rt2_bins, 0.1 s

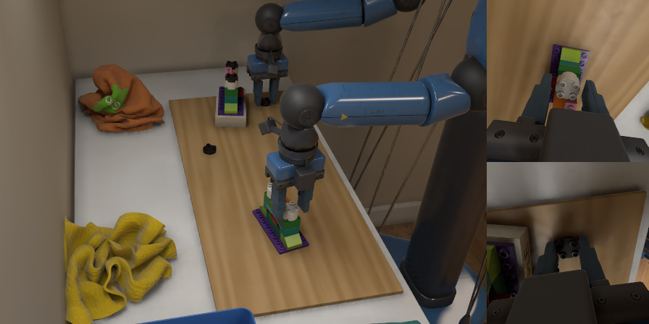R 324 -283 24, 0 0 -100, -100 -7 0, 31. L 404 215 95, 0 0 -100, 98 19 0, 43. Base. Camera 693 989 825, -19 -77 -61, -98 22 4

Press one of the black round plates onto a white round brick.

0 131 139 135 128 128 128 254 128 128 135 128 128 128 138 128 128 128
